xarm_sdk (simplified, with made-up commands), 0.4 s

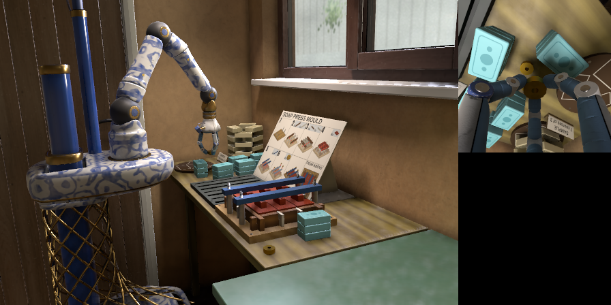R 428 145 98, 0 4 -100, -14 99 4, 26, tips 0 -20 146, 18 11 146, -18 11 146. Base. Camera -87 -1509 468, 33 92 -21, 94 -35 -4
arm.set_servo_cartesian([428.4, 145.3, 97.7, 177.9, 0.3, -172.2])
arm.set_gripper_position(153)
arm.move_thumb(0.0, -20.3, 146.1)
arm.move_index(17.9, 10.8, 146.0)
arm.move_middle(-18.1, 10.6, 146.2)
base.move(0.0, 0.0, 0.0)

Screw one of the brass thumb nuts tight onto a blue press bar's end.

arm.set_servo_cartesian([406.9, 42.9, 107.4, 178.5, 0.0, -170.1])
arm.set_gripper_position(63)
arm.move_thumb(0.0, -11.5, 142.7)
arm.move_index(6.8, 4.3, 140.6)
arm.move_middle(-6.9, 4.0, 140.8)
base.move(0.0, 0.1, 0.0)
